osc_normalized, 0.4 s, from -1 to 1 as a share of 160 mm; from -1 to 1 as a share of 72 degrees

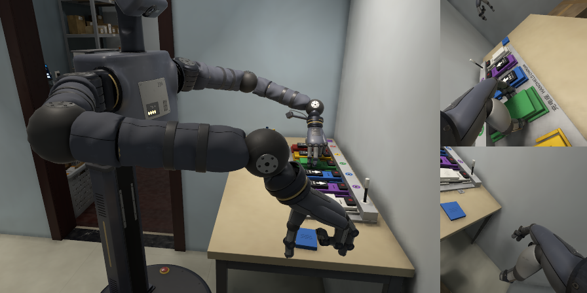R 666 -264 984, 1 0 -100, 82 57 0, 79, tips 15 0 125, 24 93 126, 6 94 126, -10 40 66, -21 39 60. L 518 430 864, 1 0 -100, -34 94 -1, 47, tips 15 -12 124, 24 -74 124, 6 -75 123, -11 -43 56, -22 -42 51. Base. Camera 730 -745 1346, -44 83 -34, 89 46 -1

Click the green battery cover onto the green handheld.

[0.000, 0.000, 0.000, 0.000, 0.000, 0.000, -0.66, 0.000, 0.000, 0.000, 0.000, 0.000, 0.000, 0.000, 0.000, 0.000, 0.000, 0.000, 0.000, 0.000, 0.000, 0.000, 0.001, -0.002, 0.112, 0.000, 0.000, 0.000, 0.09, -0.030, 0.310, 0.100, 0.015, -0.139, 0.033, 0.004, -0.133, 0.040, 0.000, 0.000, 0.000, 0.000, 0.000, 0.000, 0.000, 0.000, -0.001]
